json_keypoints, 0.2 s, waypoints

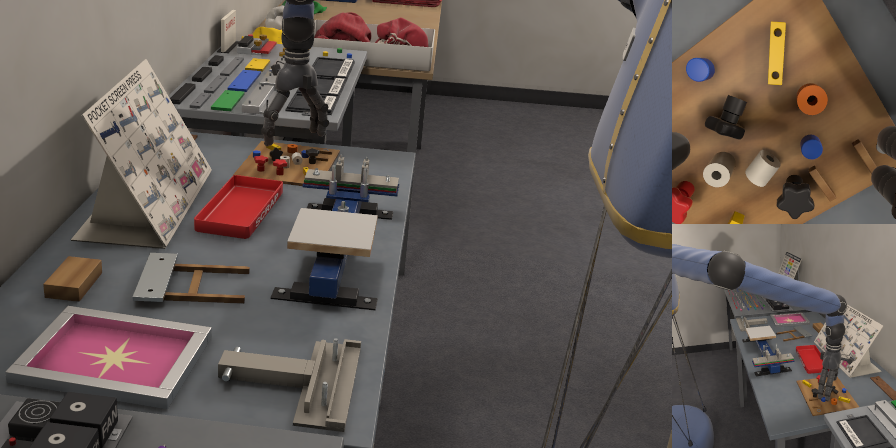R 768 -729 75, 0 0 -100, -68 -73 -1, 131, tips 0 -78 177, 15 75 178, -15 76 179. Base. Camera 475 1348 801, 8 -90 -42, -99 -11 5
{"arm": {"points": [768.0, -729.7, 194.7, 819.7, -673.9, 75.1, 717.1, -784.3, 74.3], "thumb": [0.0, -77.7, 176.7], "index": [15.2, 75.1, 178.3], "middle": [-15.2, 75.9, 178.7]}, "base": [0.0, 0.0, 0.000]}

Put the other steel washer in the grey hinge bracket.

{"arm": {"points": [736.3, -760.6, 193.6, 794.7, -724.7, 74.0, 679.0, -795.6, 73.3], "thumb": [0.0, -71.4, 176.6], "index": [15.2, 63.5, 178.4], "middle": [-15.2, 65.2, 178.2]}, "base": [0.0, 0.1, 0.001]}
